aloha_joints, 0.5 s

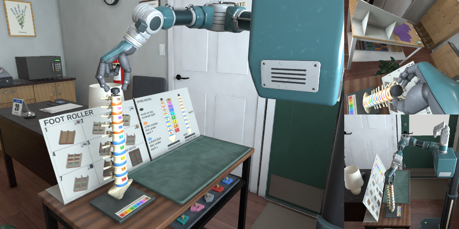R joints 101 19 -96 103 74 -57 46, 510 139 406, 0 0 -100, 70 71 0, 34, tips 15 22 124, 24 72 126, 6 72 126, -10 41 66, -21 39 60. Torso joints 824. Base. Camera -90 606 522, 61 -75 -27, -78 -63 -1
[1.766, 0.330, -1.683, 1.789, 1.287, -0.999, 0.804, 0.36, 0.015, 0.022, 0.124, 0.024, 0.072, 0.126, 0.006, 0.072, 0.126, -0.010, 0.041, 0.066, -0.021, 0.039, 0.060, 0.824, 0.000, 0.000, 0.000]

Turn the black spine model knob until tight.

[1.599, 0.312, -1.501, 1.491, 1.898, -1.075, -0.525, 0.36, 0.015, 0.022, 0.124, 0.024, 0.072, 0.126, 0.006, 0.072, 0.126, -0.010, 0.041, 0.066, -0.021, 0.039, 0.059, 0.825, 0.000, 0.000, 0.000]
